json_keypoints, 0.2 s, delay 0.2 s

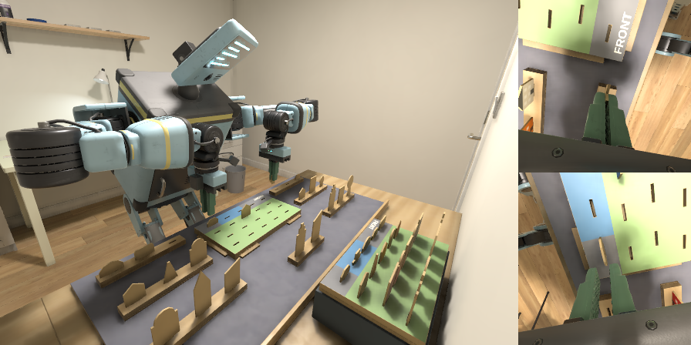R 370 -119 84, 0 0 -100, 100 1 0, 14. L 356 196 90, 0 0 -100, -100 -1 0, 2. Base. Camera 885 -500 444, -61 71 -36, 75 66 3
{"right": {"points": [370.4, -118.1, 204.5, 353.1, -118.8, 84.5, 386.9, -118.5, 84.4]}, "left": {"points": [356.2, 195.7, 210.2, 345.4, 196.1, 90.2, 367.5, 196.2, 90.2]}, "base": [0.0, 0.0, 0.000]}

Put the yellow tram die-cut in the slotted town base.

{"right": {"points": [364.7, -193.2, 216.2, 347.3, -193.8, 96.3, 381.1, -193.5, 96.1]}, "left": {"points": [361.8, 96.1, 210.0, 352.1, 95.9, 90.0, 372.1, 96.0, 90.0]}, "base": [-0.1, 0.0, 0.000]}
